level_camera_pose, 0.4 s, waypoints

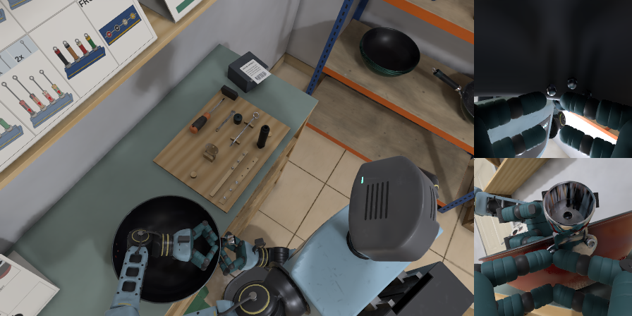R 23 1027 218, -95 -31 1, -8 29 95, 0, tips 19 -8 109, 19 8 109, -19 5 108, -19 -5 108. L 34 988 229, 98 19 5, -8 15 99, 11, tips 18 14 109, 19 -13 109, -19 -14 109, -19 14 109. Base. Camera 1090, 8 88 46, 100 -9 0
R506757305405469501492529595000t500500500i500500500m500500500r500500500 L509747307598519505492515599011t500500500i500500500m500500500r500500500 B500500500

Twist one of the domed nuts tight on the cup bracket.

R506756304405468500486543589000t500509493i500487489m500490492r500510492 Lr500501500
